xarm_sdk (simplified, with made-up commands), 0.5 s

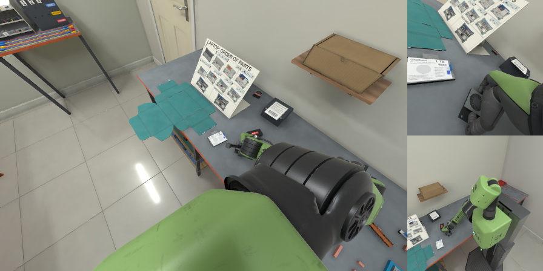R 279 -371 -1, -2 2 -100, 63 -78 -3, 32, tips 16 15 108, 15 80 109, 6 44 74, -10 40 66. Base. Camera 107 -36 656, 44 -27 -86, -53 -85 0
arm.set_servo_cartesian([279.1, -370.7, -1.1, -178.5, 0.0, 39.0])
arm.set_gripper_position(282)
arm.move_thumb(15.6, 14.9, 108.0)
arm.move_index(15.5, 79.9, 108.8)
arm.move_middle(6.2, 43.6, 74.3)
arm.move_ring(-10.3, 40.3, 66.2)
base.move(0.0, 0.0, 0.0)

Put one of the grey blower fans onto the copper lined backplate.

arm.set_servo_cartesian([279.9, -371.5, -2.2, -178.4, 0.0, 39.0])
arm.set_gripper_position(247)
arm.move_thumb(15.4, 18.1, 105.8)
arm.move_index(15.5, 77.5, 107.5)
arm.move_middle(6.0, 43.9, 73.9)
arm.move_ring(-9.8, 40.2, 66.1)
